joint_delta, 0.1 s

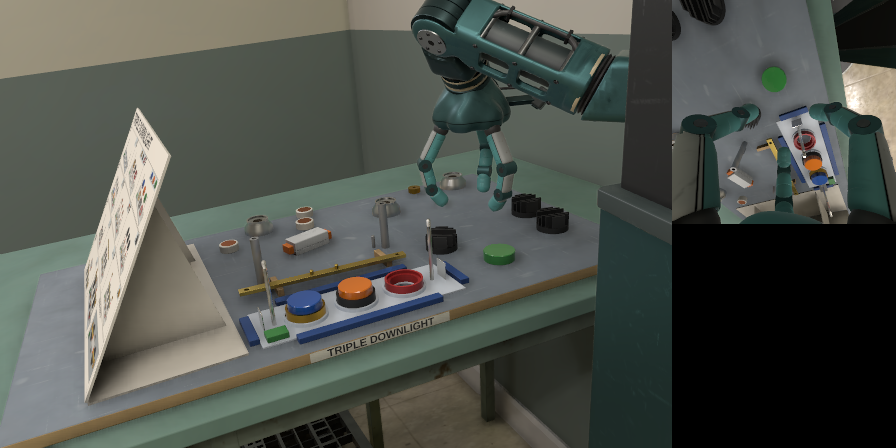R joints -49 -18 134 -43 -110 -107, 251 90 949, 0 0 -100, -74 67 0, 68, tips 0 -43 152, 37 21 152, -37 21 152. Torso joints 799. Base. Camera -470 389 1219, 92 -13 -36, -19 -98 -11

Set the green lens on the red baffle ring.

R557493476499499547499t500500500i500500500m500500500 B500500500
